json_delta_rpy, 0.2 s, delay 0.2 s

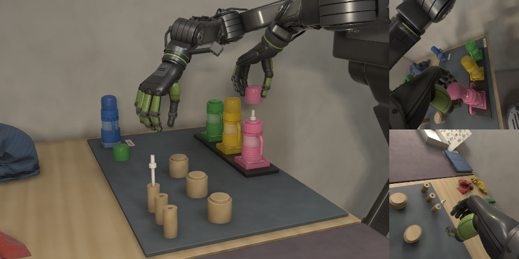R 606 -70 188, 0 -1 -100, 86 51 -1, 29, tips 15 25 124, 21 69 125, 4 69 125, -13 69 122, -28 71 109. L 329 -152 225, -1 0 -100, -50 86 0, 38, tips 15 -21 124, 21 -75 126, 4 -74 126, -12 -67 122, -28 -69 109. Base. Camera 903 904 470, -34 -90 -28, -93 36 -1

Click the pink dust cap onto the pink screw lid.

{"right": {"position": {"x": 17.2, "y": 20.5, "z": -13.9}, "rotation": {"roll": 0.0, "pitch": 0.1, "yaw": 2.7}}, "left": {"position": {"x": 0.1, "y": 0.7, "z": -10.2}, "grip": 0.25}}
